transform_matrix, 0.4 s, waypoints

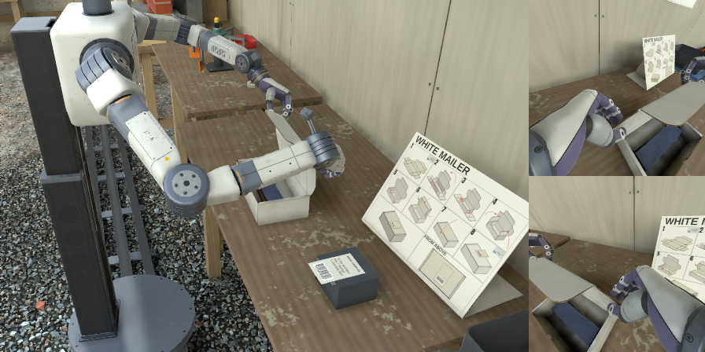R 584 -233 202, -28 62 -73, 93 36 -6, 12, tips 15 32 125, 21 57 126, 4 59 126, -12 63 121, -28 63 109. L 552 88 201, -15 -67 -73, -99 16 6, 13, tips 15 -31 124, 21 -60 126, 4 -59 126, -12 -60 122, -27 -63 109. Base. Camera 227 -1377 883, 16 84 -52, 98 -18 1
right matrix: -0.227 0.932 -0.284 0.584 0.695 0.359 0.623 -0.233 0.682 -0.056 -0.729 0.202; gripper: 0.012; thumb: 0.015 0.032 0.125; index: 0.021 0.057 0.126; middle: 0.004 0.059 0.126; ring: -0.012 0.063 0.121; little: -0.028 0.063 0.109
left matrix: -0.083 -0.985 -0.151 0.552 -0.728 0.163 -0.666 0.088 0.681 0.055 -0.731 0.201; gripper: 0.013; thumb: 0.015 -0.031 0.124; index: 0.021 -0.060 0.126; middle: 0.004 -0.059 0.126; ring: -0.012 -0.060 0.122; little: -0.027 -0.063 0.109
base: 0.000 0.000 0.000

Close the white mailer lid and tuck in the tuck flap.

right matrix: -0.233 0.932 -0.277 0.581 0.695 0.359 0.622 -0.229 0.680 -0.048 -0.732 0.197; gripper: 0.000; thumb: 0.015 0.041 0.124; index: 0.021 0.051 0.126; middle: 0.004 0.050 0.125; ring: -0.012 0.057 0.121; little: -0.027 0.055 0.109
left matrix: -0.085 -0.985 -0.148 0.549 -0.728 0.163 -0.666 0.084 0.681 0.051 -0.731 0.197; gripper: 0.000; thumb: 0.015 -0.040 0.125; index: 0.021 -0.051 0.126; middle: 0.004 -0.050 0.125; ring: -0.012 -0.050 0.122; little: -0.027 -0.053 0.110
